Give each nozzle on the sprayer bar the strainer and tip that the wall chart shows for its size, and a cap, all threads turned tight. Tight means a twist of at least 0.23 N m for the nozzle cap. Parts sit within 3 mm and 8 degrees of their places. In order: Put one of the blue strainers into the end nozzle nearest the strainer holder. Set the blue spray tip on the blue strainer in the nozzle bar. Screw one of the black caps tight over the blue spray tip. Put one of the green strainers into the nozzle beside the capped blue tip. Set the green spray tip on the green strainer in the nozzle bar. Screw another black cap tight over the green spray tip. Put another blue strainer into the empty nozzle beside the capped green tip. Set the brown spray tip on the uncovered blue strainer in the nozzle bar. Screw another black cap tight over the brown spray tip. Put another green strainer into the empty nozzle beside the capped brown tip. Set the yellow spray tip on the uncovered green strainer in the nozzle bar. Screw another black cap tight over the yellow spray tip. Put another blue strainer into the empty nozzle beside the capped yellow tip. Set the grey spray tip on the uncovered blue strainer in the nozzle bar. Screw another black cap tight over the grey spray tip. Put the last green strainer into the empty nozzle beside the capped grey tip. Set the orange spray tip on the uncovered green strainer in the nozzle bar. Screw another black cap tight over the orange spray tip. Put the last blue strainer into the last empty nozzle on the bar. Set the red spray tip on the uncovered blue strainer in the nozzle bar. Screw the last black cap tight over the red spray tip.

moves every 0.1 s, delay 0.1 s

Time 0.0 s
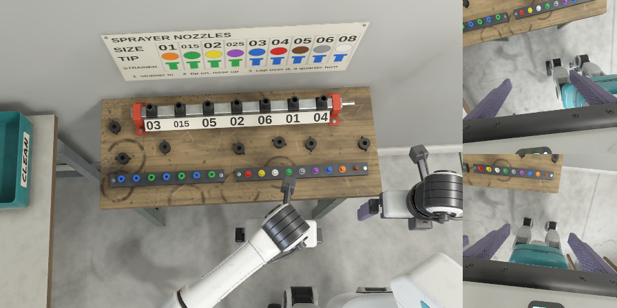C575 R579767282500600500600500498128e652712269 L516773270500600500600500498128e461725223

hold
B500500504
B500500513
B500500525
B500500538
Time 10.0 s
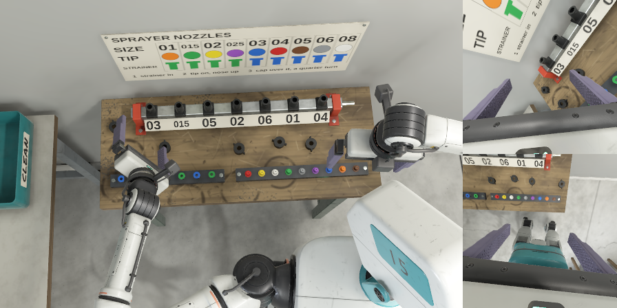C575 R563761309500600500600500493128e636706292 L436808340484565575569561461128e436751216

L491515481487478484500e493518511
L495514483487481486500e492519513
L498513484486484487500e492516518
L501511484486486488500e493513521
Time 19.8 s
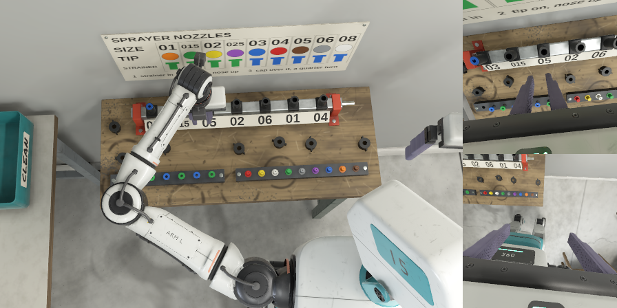C575 R595731306500600500600500493128e653699274 L474820354499600500600501507026e439759288

L553506482499499499500
L553506482
L553507483500499499500
L553508483
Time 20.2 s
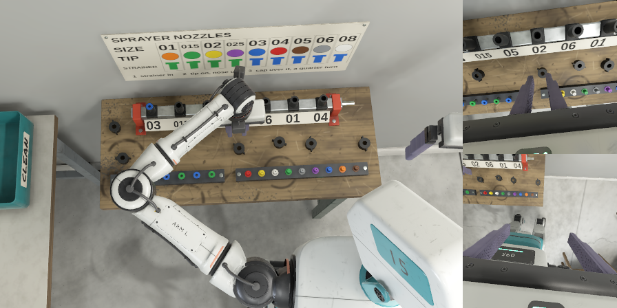C575 R595731306500600500600500493128e653699274 L500823346499600500600501508026e443758295

L553508482500499499500e522497524
L552508482
L552509483499499500500
L553510483
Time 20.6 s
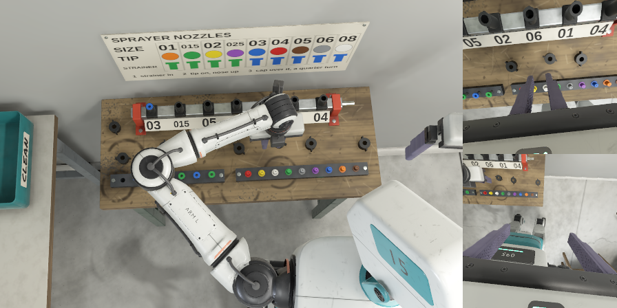C575 R595731306500600500600500493128e653699274 L523827338500600500600500510026e453757306

L552511483500499499500
L551511482500498499500e539501523
L550512483
L546514485
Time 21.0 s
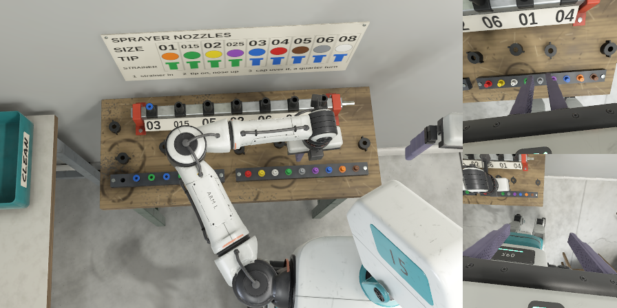C575 R595731306500600500600500493128e653699274 L546832330499600499599501512026e470758318

L538515487500499499500
L528515490
L517515494
L507513498
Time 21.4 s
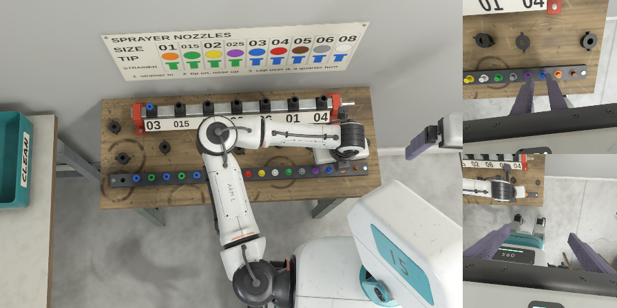C575 R595731306500600500600500493128e653699274 L561838325500600499599500513026e486761324

L501509500
hold
L499501500
hold
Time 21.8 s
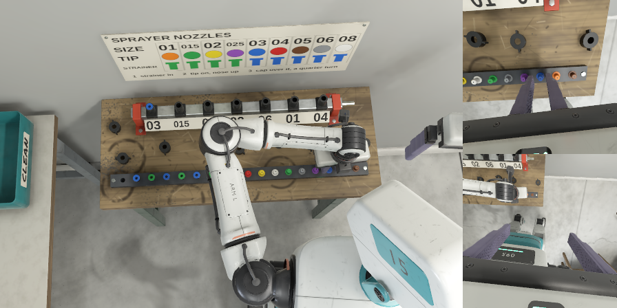C575 R595731306500600500600500493128e653699274 L562842325500600499599500513026e487764324

L500500500
L500504500
L501510500
L501511500
L500506500
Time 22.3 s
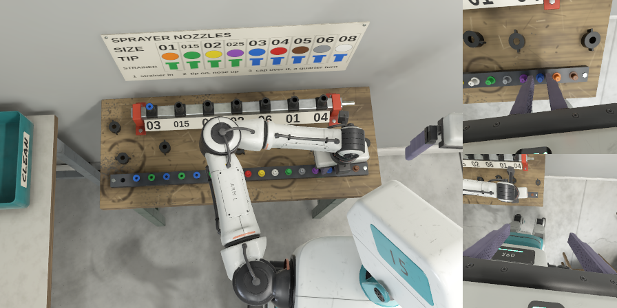C575 R595731306500600500600500493128e653699274 L562844325500600499599500513026e487765324

L500502500
hold
hold
L500500500500500500481
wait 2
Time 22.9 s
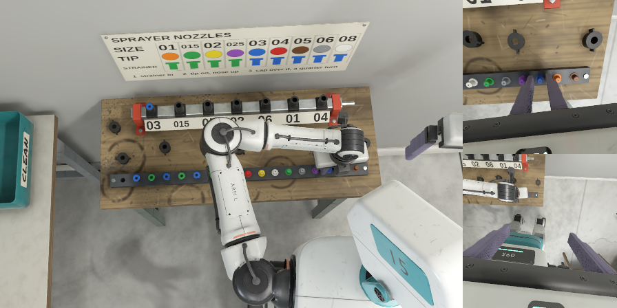C575 R595731306500600500600500493128e653699274 L562845325500600499599500513026e488766324

hold
hold
hold
L500498500
L500491500
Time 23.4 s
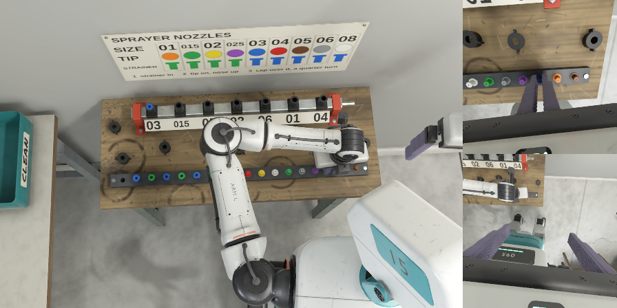C575 R595731306500600500600500493128e653699274 L562845325500600499599500513011e488766324

L498483501501500500500e498486499
L489476504
L478473507
L467474511
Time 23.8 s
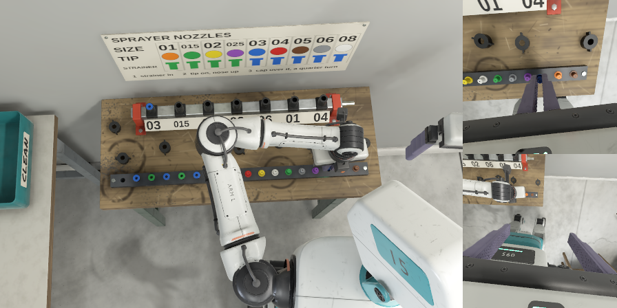C575 R595731306500600500600500493128e653699274 L560839326500600501599500513011e485761324

L459478514
L455481515
L454484515
L453486516
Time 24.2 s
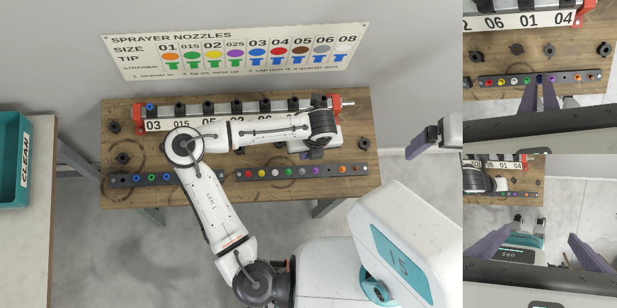C575 R595731306500600500600500493128e653699274 L541828332501600500599499513011e469757317

L452486516e467494476
L452488516
L452489516
L452490517
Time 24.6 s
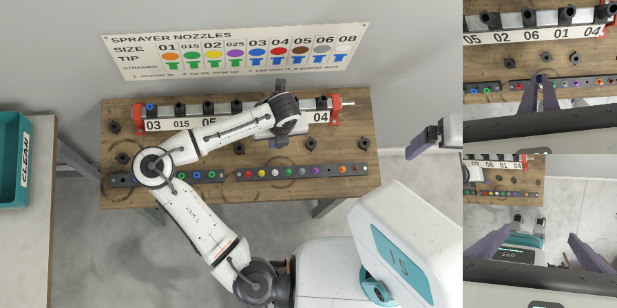C575 R595731306500600500600500493128e653699274 L523823338501600500599499513011e454756306

L452490517
L452491516
L452491516e485497480
L452492517
